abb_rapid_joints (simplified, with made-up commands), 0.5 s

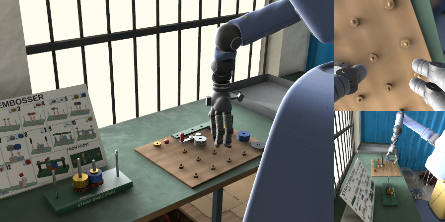R joints 123 46 -121 131 -71 13 21, 579 -236 918, 0 1 -100, -86 50 1, 62, tips 0 -43 176, 15 41 178, -15 42 178. Torso joints 591. Camera -291 751 1581, 70 -60 -40, -65 -76 0
MoveAbsJ [122.9,46.4,-120.8,131.4,-70.6,12.6,21.3], v10, fine, tool0;
g_MoveTo 62.2;
Set_thumb [0.0,-43.2,176.4];
Set_index [15.2,41.5,178.0];
Set_middle [-15.2,41.6,178.1];
Set_torso [591.0];

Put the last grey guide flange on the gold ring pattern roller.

MoveAbsJ [127.7,63.0,-126.8,133.6,-77.3,10.4,14.4], v300, fine, tool0;
g_MoveTo 62.3;
Set_thumb [0.0,-42.7,176.3];
Set_index [15.2,41.4,177.9];
Set_middle [-15.2,41.1,178.0];
Set_torso [590.1];
